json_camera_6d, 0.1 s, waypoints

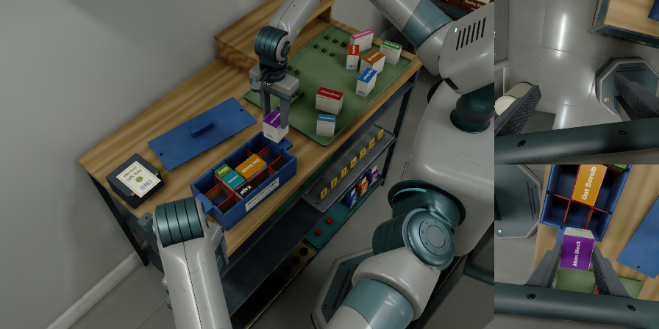R 81 -129 1248, 8 61 79, -78 -45 43, 50. L -78 245 851, 8 61 79, 39 -75 54, 128. Base. Camera 1087, -8 -61 -79
{"right": {"position": [0.081, -0.129, 1.248], "rotation": [-0.619, 0.654, -0.435, -0.781, -0.453, 0.429], "gripper": 0.050}, "left": {"position": [-0.078, 0.245, 0.851], "rotation": [-0.918, -0.266, 0.293, 0.388, -0.748, 0.538], "gripper": 0.128}, "base": [0.000, 0.000, 0.000]}

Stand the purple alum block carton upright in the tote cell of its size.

{"right": {"position": [0.061, -0.103, 1.235], "rotation": [-0.708, 0.590, -0.387, -0.701, -0.529, 0.478], "gripper": 0.048}, "left": {"position": [-0.077, 0.244, 0.851], "rotation": [-0.917, -0.269, 0.296, 0.392, -0.748, 0.535], "gripper": 0.128}, "base": [-0.001, -0.001, 0.000]}
